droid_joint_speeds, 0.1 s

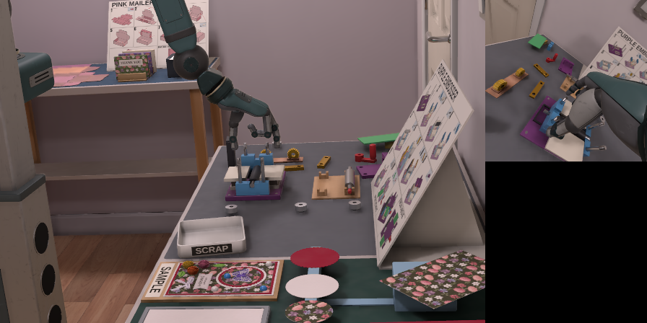R joints 75 51 115 -25 15, 224 -513 91, 16 -1 -99, 6 -100 2, 54, tips 15 -1 124, 15 93 126, 6 43 74. Torso joints 755. Base. Camera -1467 -861 591, 93 21 -30, 20 -98 -8

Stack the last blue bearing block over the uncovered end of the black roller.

[-0.02, -0.22, 0.04, 0.18, -0.05, 0.42, 0.000, 0.000, 0.000, 0.000, 0.000, 0.000, 0.000, 0.000, 0.000, -0.001, 0.000, 0.000, 0.00]
